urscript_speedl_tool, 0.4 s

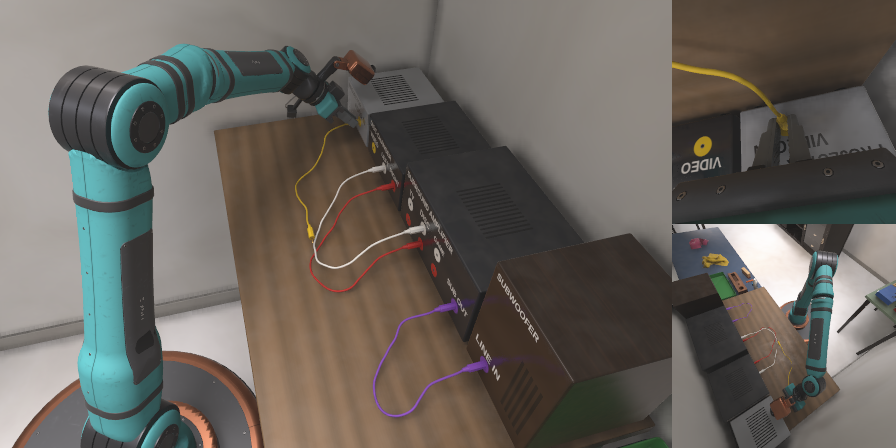R 38 746 1080, 67 72 17, -26 0 97, 11. Camera 1580, 0 72 69, 100 0 0

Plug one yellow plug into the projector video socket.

speedl(in_tool([-0.003, 0.002, 0.002, 0.00, 0.00, 0.00]), a=5)
rq_move(255)
